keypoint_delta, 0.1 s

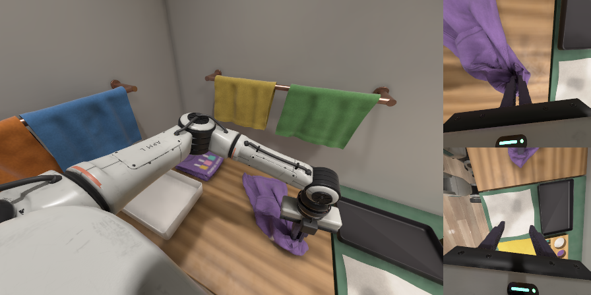R 453 341 8, 0 99 12, 70 -9 71, 69. L 240 516 201, 11 99 0, 93 -10 -35, 7. Base. Head 35 38. Camera 1354, 0 62 79, 100 0 0

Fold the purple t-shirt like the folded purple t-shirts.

R500500500500500500500499500 L484502487490501498499499498 B500500500
